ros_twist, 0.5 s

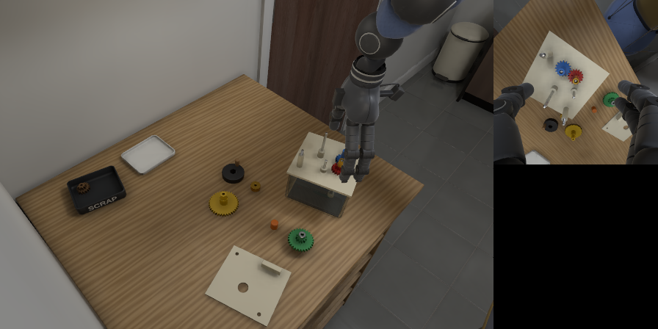R 570 -157 186, 0 0 -100, -69 72 0, 133, tips 0 -79 177, 15 77 178, -15 77 179. Base. Camera 386 428 754, 41 -53 -74, -77 -63 3

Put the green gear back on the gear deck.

twist: {linear: {x: -0.019, y: 0.132, z: 0.029}, angular: {x: 0.01, y: 0.00, z: -0.71}}
gripper: {position: 0.100}
thumb: {thumb_x: 0.000, thumb_y: 0.020, thumb_z: 0.001}
index: {index_x: 0.000, index_y: -0.036, index_z: 0.001}
middle: {middle_x: 0.000, middle_y: -0.036, middle_z: 0.001}
cmd_vel: {linear: {x: 0.000, y: 0.000}, angular: {z: 0.002}}
